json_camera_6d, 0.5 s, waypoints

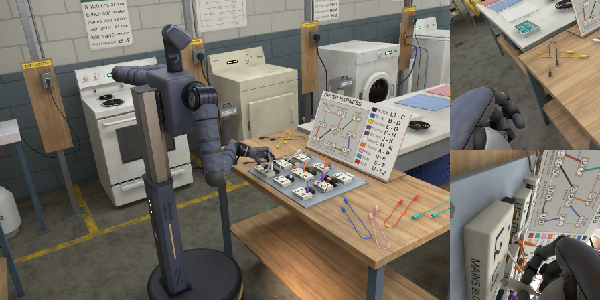R 234 81 1899, 62 63 -47, 77 -35 53, 1, tips 18 35 107, 20 55 108, 7 46 62, -10 44 56, -22 42 51. L -178 -308 2349, 19 98 6, -94 20 -28, 13, tips 17 -27 106, 18 -67 108, 6 -44 74, -10 -40 66, -21 -39 60. Base. Camera 865, -8 -92 -38
{"right": {"position": [0.234, 0.081, 1.899], "rotation": [-0.168, 0.690, 0.704, 0.769, -0.355, 0.531], "gripper": 0.001, "thumb": [0.018, 0.035, 0.107], "index": [0.020, 0.055, 0.108], "middle": [0.007, 0.046, 0.062], "ring": [-0.010, 0.044, 0.056], "little": [-0.022, 0.042, 0.051]}, "left": {"position": [-0.178, -0.308, 2.349], "rotation": [0.283, 0.002, -0.959, -0.940, 0.200, -0.277], "gripper": 0.013, "thumb": [0.017, -0.027, 0.106], "index": [0.018, -0.067, 0.108], "middle": [0.006, -0.044, 0.074], "ring": [-0.010, -0.040, 0.066], "little": [-0.021, -0.039, 0.060]}, "base": [0.000, 0.000, 0.000]}

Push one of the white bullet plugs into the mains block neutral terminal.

{"right": {"position": [0.235, 0.084, 1.900], "rotation": [-0.169, 0.690, 0.704, 0.769, -0.354, 0.531], "gripper": 0.000, "thumb": [0.022, 0.054, 0.096], "index": [0.022, 0.038, 0.097], "middle": [0.007, 0.046, 0.063], "ring": [-0.010, 0.044, 0.056], "little": [-0.021, 0.042, 0.051]}, "left": {"position": [-0.178, -0.308, 2.349], "rotation": [0.283, 0.002, -0.959, -0.940, 0.200, -0.277], "gripper": 0.013, "thumb": [0.017, -0.027, 0.106], "index": [0.018, -0.067, 0.108], "middle": [0.006, -0.044, 0.074], "ring": [-0.010, -0.040, 0.065], "little": [-0.021, -0.039, 0.059]}, "base": [0.000, 0.000, 0.000]}
